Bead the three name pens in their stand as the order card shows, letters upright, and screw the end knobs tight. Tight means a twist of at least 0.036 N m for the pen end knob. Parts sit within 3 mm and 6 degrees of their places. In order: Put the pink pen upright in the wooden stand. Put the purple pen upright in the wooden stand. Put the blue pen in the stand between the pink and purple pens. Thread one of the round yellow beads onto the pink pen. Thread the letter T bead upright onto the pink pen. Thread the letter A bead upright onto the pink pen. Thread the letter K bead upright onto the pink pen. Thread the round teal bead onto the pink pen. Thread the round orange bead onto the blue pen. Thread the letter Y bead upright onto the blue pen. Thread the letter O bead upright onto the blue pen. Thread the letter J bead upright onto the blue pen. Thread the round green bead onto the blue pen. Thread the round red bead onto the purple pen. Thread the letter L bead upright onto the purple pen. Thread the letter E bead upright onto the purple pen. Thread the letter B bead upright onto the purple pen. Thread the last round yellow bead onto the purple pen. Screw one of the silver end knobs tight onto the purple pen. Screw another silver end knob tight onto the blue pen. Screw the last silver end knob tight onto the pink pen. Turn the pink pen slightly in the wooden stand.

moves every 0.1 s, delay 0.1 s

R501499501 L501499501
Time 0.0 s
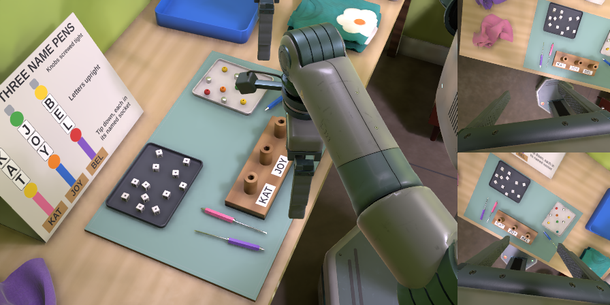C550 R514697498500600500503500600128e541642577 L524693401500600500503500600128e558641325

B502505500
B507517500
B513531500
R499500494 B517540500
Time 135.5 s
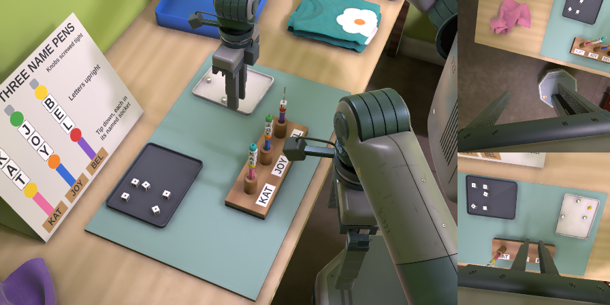C550 R493735484501600500545500589024e530648558 L538693371500600500503500600128e567646294

R424512456500510501500e459518435
R426518453500510502500e461522431
R430525452500510502500e464527428
R433532451500510502500
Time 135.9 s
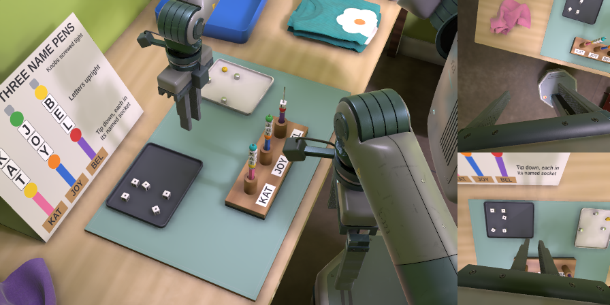C550 R470740470502600500554499584024e517654537 L538693371500600500503500600128e567646294

R439542453500511502500
R447550458500511502500
R462551469500509502500
R477546481
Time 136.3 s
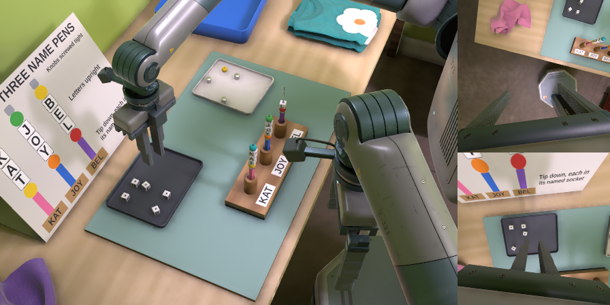C550 R452754456502600500563499577024e509667515 L538693371500600500503500600128e567646294

R489532491
hold
hold
R501502500
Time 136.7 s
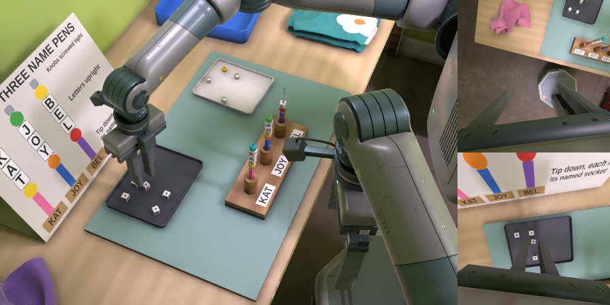C550 R449762453501600500565500576024e508673511 L538693371500600500503500600128e567646294

hold
hold
hold
hold
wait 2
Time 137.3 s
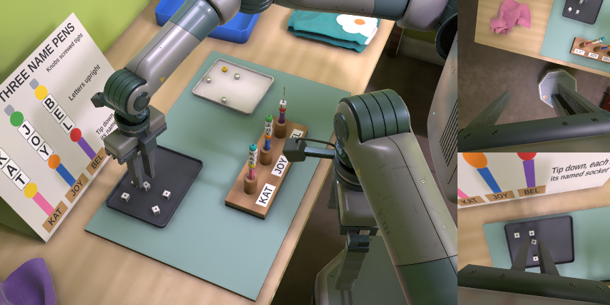C550 R449762453500600500565500576024e508673511 L538693371500600500503500600128e567646294

R501498501
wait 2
R502508501500501500500
R502516501500503500500
R502521501
R501518501
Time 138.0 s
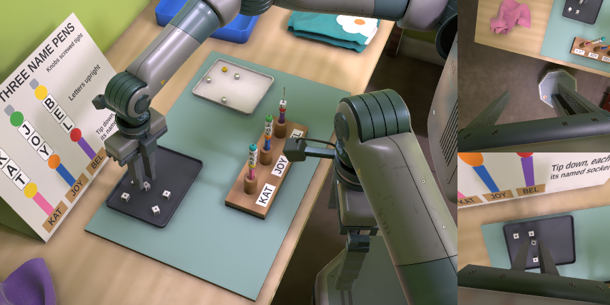C550 R449766453500600500567500575024e508676511 L538693371500600500503500600128e567646294

hold
hold
hold
hold
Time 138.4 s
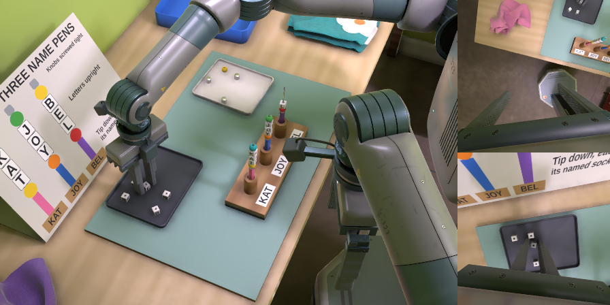C550 R449769453500600500567500574024e508677510 L538693371500600500503500600128e567646294

R501500501500500501487
hold
hold
hold
hold
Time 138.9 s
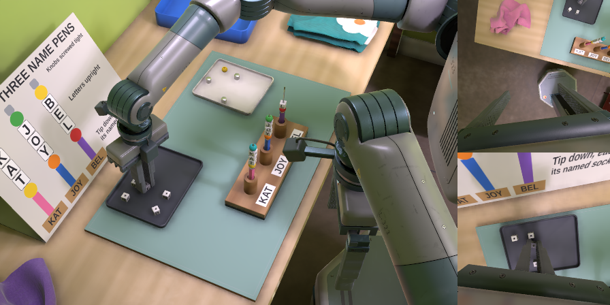C550 R449769453500600500567500574014e508677511 L538693371500600500503500600128e567646294

hold
R504485502
R510469505500499500500
R525451512499496500500
R542443520499492499500e512454543
R556442528500489499500
